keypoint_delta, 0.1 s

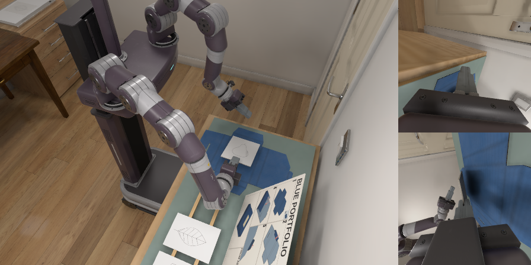R 117 928 590, 39 34 86, -14 94 -31, 2. L 194 940 838, 73 62 -31, 57 -79 -25, 0. Base. Camera 1012, -2 79 62, 100 2 0

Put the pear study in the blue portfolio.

R500511500499504498501496500 L499500500501500500501500500 B500500500
